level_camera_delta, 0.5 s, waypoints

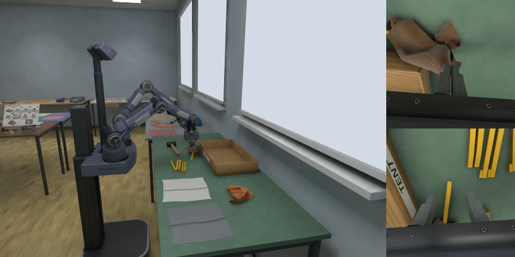R -14 575 1672, -1 100 6, -99 -1 -10, 49. L -53 545 1968, 39 92 7, -20 1 98, 2. Base. Camera 688, 0 25 97, 100 0 0

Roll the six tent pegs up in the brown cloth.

R505534542496511500489 L500500500500500500503 B500500500
